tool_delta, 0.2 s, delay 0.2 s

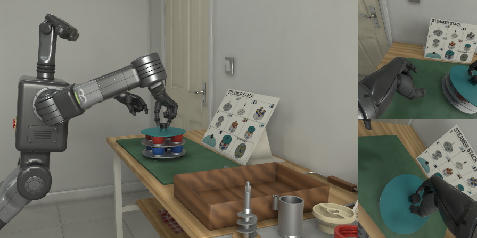R -66 295 1586, -9 99 -11, 71 14 69, 24, tips 16 20 125, 15 73 125, 7 43 74, -10 41 66, -22 39 60. L -185 282 1799, 45 72 -53, -77 0 -64, 33, tips 15 -14 124, 15 -80 125, 7 -43 74, -10 -40 66, -22 -39 59. Base. Camera 443, 0 17 99, 100 0 0

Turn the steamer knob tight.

R500500501500488407500t500500500i500500500m500500500r500500500l500500500 L500499500t500499500i500500500m500500500r500500500l501500500 B500500500
